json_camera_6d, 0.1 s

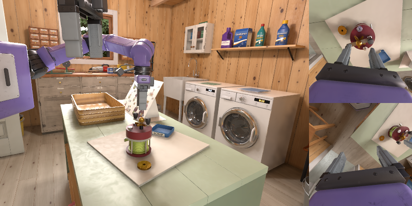R -143 -108 369, 0 97 25, 6 -25 97, 94. L -53 8 710, -4 97 23, -22 -24 95, 54. Base. Camera 394, 4 -97 -23
{"right": {"position": [-0.143, -0.108, 0.369], "rotation": [-0.998, -0.019, 0.057, 0.060, -0.246, 0.967], "gripper": 0.094}, "left": {"position": [-0.053, 0.008, 0.710], "rotation": [-0.974, 0.014, -0.224, -0.221, -0.236, 0.946], "gripper": 0.054}, "base": [0.000, 0.000, 0.000]}

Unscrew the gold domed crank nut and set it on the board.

{"right": {"position": [-0.150, -0.071, 0.419], "rotation": [-0.991, 0.131, 0.001, -0.041, -0.317, 0.948], "gripper": 0.094}, "left": {"position": [-0.054, 0.026, 0.714], "rotation": [-0.985, 0.004, -0.173, -0.170, -0.227, 0.959], "gripper": 0.036}, "base": [0.000, 0.000, 0.000]}
